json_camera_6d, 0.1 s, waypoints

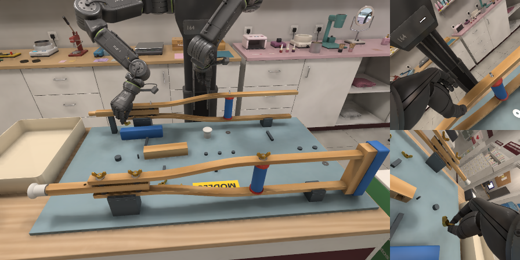R -274 -34 824, -26 79 56, -37 46 -81, 0, tips 13 33 104, 14 44 105, 5 38 53, -9 35 47, -18 35 43. L 53 -179 868, 10 77 62, -2 63 -78, 40, tips 12 -13 104, 17 -66 106, 3 -66 106, -11 -67 102, -23 -68 92. Base. Camera 551, -1 -83 -55
{"right": {"position": [-0.274, -0.034, 0.824], "rotation": [0.895, 0.413, -0.172, -0.366, 0.456, -0.811], "gripper": 0.000, "thumb": [0.013, 0.033, 0.104], "index": [0.014, 0.044, 0.105], "middle": [0.005, 0.038, 0.053], "ring": [-0.009, 0.035, 0.047], "little": [-0.018, 0.035, 0.043]}, "left": {"position": [0.053, -0.179, 0.868], "rotation": [0.995, -0.065, -0.079, -0.020, 0.629, -0.777], "gripper": 0.040, "thumb": [0.012, -0.013, 0.104], "index": [0.017, -0.066, 0.106], "middle": [0.003, -0.066, 0.106], "ring": [-0.011, -0.067, 0.102], "little": [-0.023, -0.068, 0.092]}, "base": [0.000, 0.000, 0.000]}

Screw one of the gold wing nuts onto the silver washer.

{"right": {"position": [-0.274, -0.076, 0.808], "rotation": [0.963, 0.267, 0.044, -0.096, 0.489, -0.867], "gripper": 0.000, "thumb": [0.013, 0.041, 0.101], "index": [0.016, 0.035, 0.102], "middle": [0.005, 0.038, 0.052], "ring": [-0.008, 0.034, 0.048], "little": [-0.018, 0.034, 0.044]}, "left": {"position": [0.052, -0.178, 0.867], "rotation": [0.994, -0.072, -0.085, -0.021, 0.626, -0.780], "gripper": 0.041, "thumb": [0.013, -0.012, 0.104], "index": [0.017, -0.066, 0.106], "middle": [0.003, -0.066, 0.106], "ring": [-0.011, -0.066, 0.102], "little": [-0.022, -0.067, 0.092]}, "base": [0.000, 0.000, 0.000]}
